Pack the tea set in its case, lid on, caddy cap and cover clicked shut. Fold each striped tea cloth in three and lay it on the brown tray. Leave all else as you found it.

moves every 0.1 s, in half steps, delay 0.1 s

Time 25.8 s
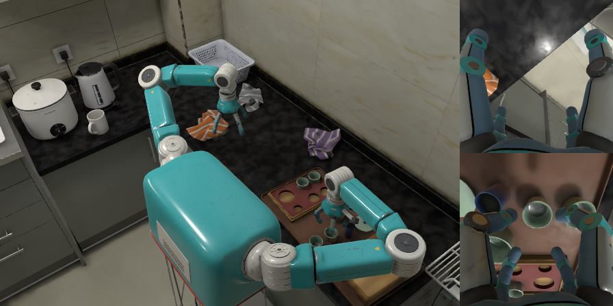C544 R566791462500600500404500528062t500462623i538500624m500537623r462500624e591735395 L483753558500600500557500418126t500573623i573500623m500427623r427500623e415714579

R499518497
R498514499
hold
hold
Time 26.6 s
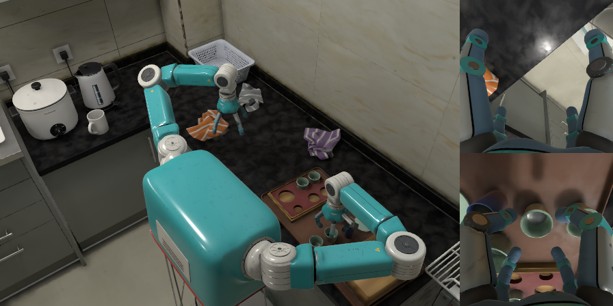C544 R566796461500600500405500531061t500463623i537500623m500537623r463500623e591736394 L483753558500600500557500418126t500573623i573500623m500427623r427500623e415713579

R498518499500518500500t500504499i494500499m500494499r506500499
R500524500500514500500t500500501i502500501m500501501r498500501
R500528500m500502500
R498524499
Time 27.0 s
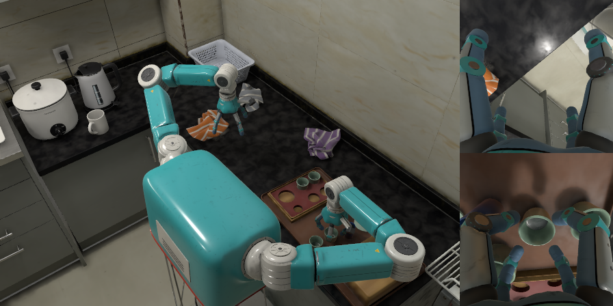C544 R566801461500600500409500541055t500465623i533500623m500533623r466500623e591739395 L483753558500600500557500418126t500573623i573500623m500427623r427500623e415713579

R497516501t500499500r499500500
hold
R498500499
hold
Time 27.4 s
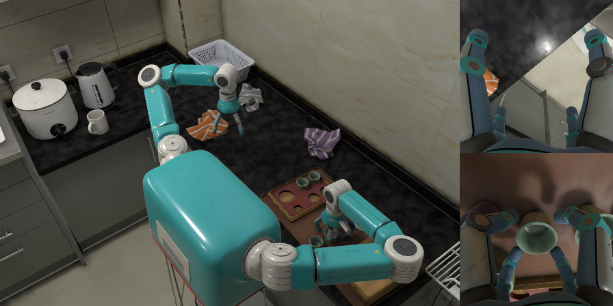C544 R566804462500600500409500541059t500464623i535500623m500536623r465500623e591741395 L483753558500600500557500418126t500573623i573500623m500427623r427500623e415713579

hold
Rt500505500i495500500m500496500r504500500
Rr505500500
Rt500505500i495500500m500495500r505500500
Rt500505500i495500500m500496500r505500500
Rt500505500i495500500m500496500r505500500
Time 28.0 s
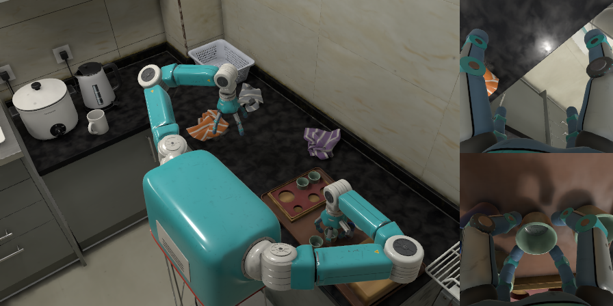C544 R566804462500600500409500541051t500469623i531500623m500532623r469500623e591741395 L483753558500600500557500418126t500573623i573500623m500427623r427500623e415713579

Rt500505500i495500500m500496500r505500500
Rt500505500i494500500m500496500r505500500
Rt500500499i499500500m500496501r500500499
Rt500503498i495500498m500497499r504500498
Rt500508497i489500496m500491497r511500496
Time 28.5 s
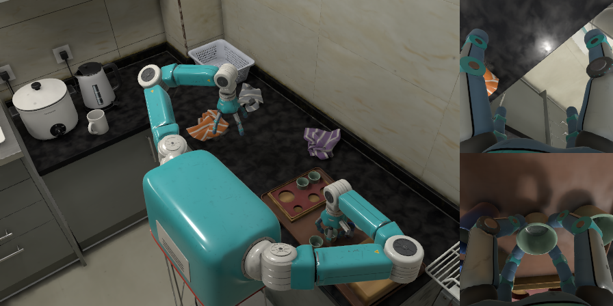C544 R566804462500600500409500541042t500473624i528500624m500528623r472500624e591741395 L483753558500600500557500418126t500573623i573500623m500427623r427500623e415713579

Rt500513496i483500493m500486494r517500494
Rt500513496i481500493m500484494r518500494
Rm500484494
Ri482500493
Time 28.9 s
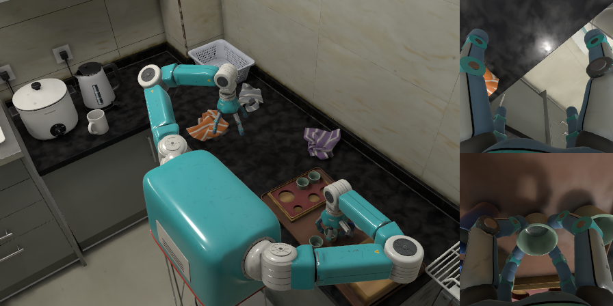C544 R566804462500600500409500541039t500475623i527500623m500527623r473500623e591741395 L483753558500600500557500418126t500573623i573500623m500427623r427500623e415713579

hold
hold
R500488500
R500478500
R498466499
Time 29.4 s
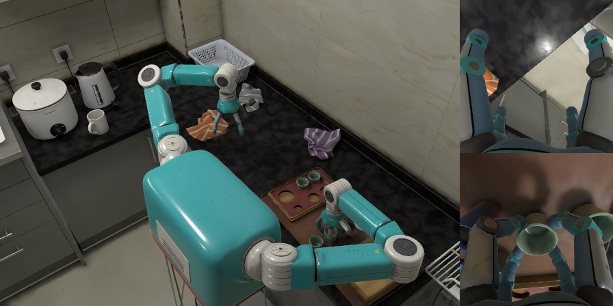C544 R566803462500600500409500541039t500475623i527500623m500527623r473500623e591741395 L483753558500600500557500418126t500573623i573500623m500427623r427500623e415713579

R498458499
R500448500
R500444504
R501452518
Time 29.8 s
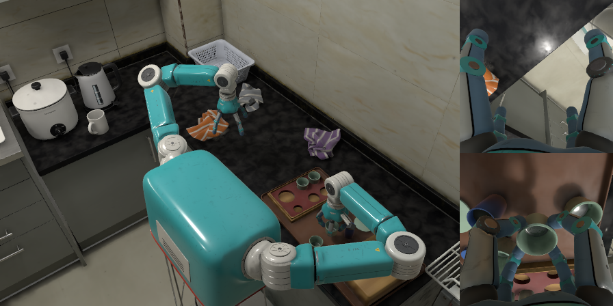C544 R566794462500600500409500540039t500475623i527500623m500527623r473500623e591737395 L483753558500600500557500418126t500573623i573500623m500427623r427500623e415713579

R503468534500498500500
R504482552500496500500
R503494563500494500500
R504498565500494500500
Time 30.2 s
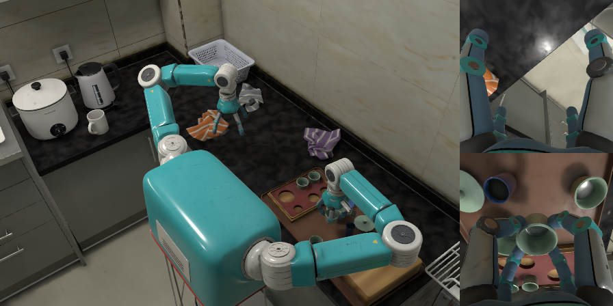C544 R567788471500600500408500539039t500475623i527500623m500527623r473500623e590734401 L483753558500600500557500418126t500573623i573500623m500427623r427500623e415713579

R506498566501494498500
R504498565501496498500
R504498565500496500500
R505498563500494500500
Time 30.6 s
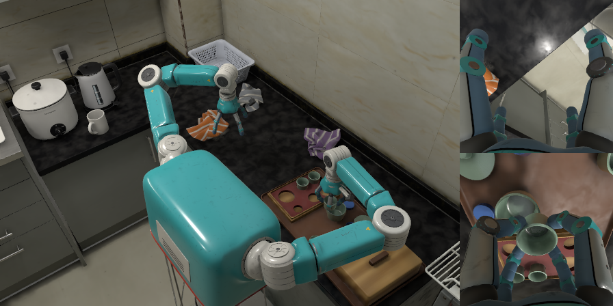C544 R568788485500600500406500535039t500475623i527500623m500527623r473500623e588735415 L483753558500600500557500418126t500573623i573500623m500427623r427500623e415713579

R505496563501494498500
R504496565503494499500
R504498565e472496558
R505498563501496498500
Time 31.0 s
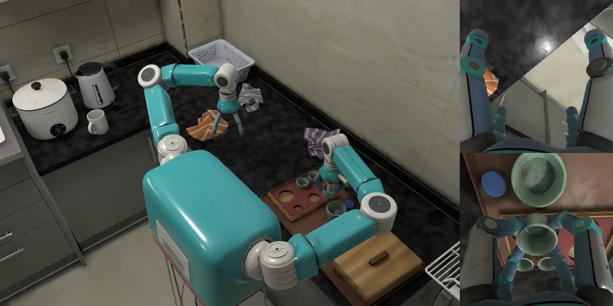C544 R570788500499600500405500531039t500475623i527500623m500527623r473500623e583736428 L483753558500600500557500418126t500573623i573500623m500427623r427500623e415713579

R505498559501494498500
R503506543
R501518529500498500500
R500526515
